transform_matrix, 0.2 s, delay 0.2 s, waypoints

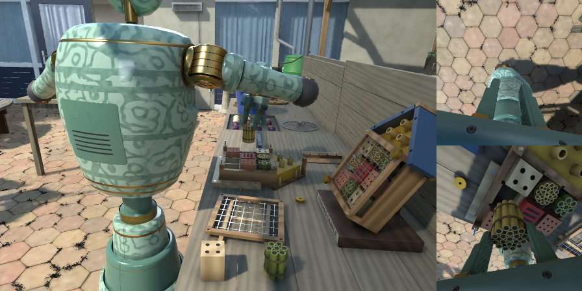R 406 -277 187, -22 11 -97, -50 -86 1, 50. L 343 330 161, 0 -1 -100, 54 -84 1, 29. Base. Camera -720 -554 514, 88 32 -34, 35 -94 1
right matrix: 0.837 -0.503 -0.217 0.406 -0.490 -0.864 0.115 -0.277 -0.245 0.010 -0.969 0.187; gripper: 0.050
left matrix: 0.844 0.536 -0.002 0.343 0.536 -0.844 -0.008 0.330 -0.006 0.005 -1.000 0.161; gripper: 0.029
base: 0.000 0.000 0.000

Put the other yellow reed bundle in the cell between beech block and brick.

right matrix: 0.838 -0.502 -0.216 0.403 -0.488 -0.865 0.116 -0.277 -0.245 0.008 -0.970 0.175; gripper: 0.042
left matrix: 0.844 0.536 -0.002 0.344 0.536 -0.844 -0.007 0.330 -0.006 0.005 -1.000 0.161
